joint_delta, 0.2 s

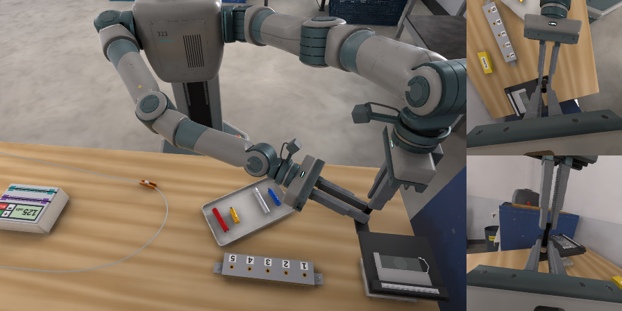R joints 78 -22 -78 40 -138 8 27, 792 440 102, 56 82 -11, 83 -56 0, 18. L joints 107 24 -92 20 90 -104 -113, 794 445 160, 4 1 -100, -95 32 -4, 13. Torso joints 496. Camera 1063 158 635, -65 1 -76, 5 100 -3

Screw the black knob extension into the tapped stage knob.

R499499503498495499499482 L506514470530532511181496
